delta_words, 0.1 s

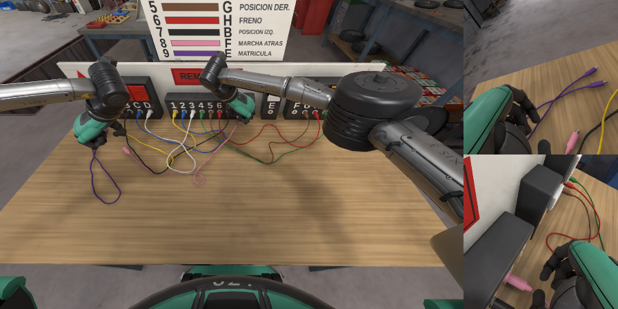R 27 401 488, -15 95 26, 99 15 4, 5, tips 18 33 107, 18 62 108, 6 44 71, -10 40 65, -21 39 59. L -355 353 335, -8 97 24, 96 1 26, 13, tips 17 -27 107, 17 -66 108, 6 -43 74, -9 -40 66, -22 -39 59. Base. Head 0 46. Camera 453, 0 79 61, 100 0 0

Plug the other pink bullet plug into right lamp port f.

R right 27 up 23 near 28 tipnear 1 ccw 4 tipright 1 open 6t499494500i499505500m500500502r500499501l500500500 L down 19 away 11 ccw 19t500500500i500500500m500500500r500500500l500500500
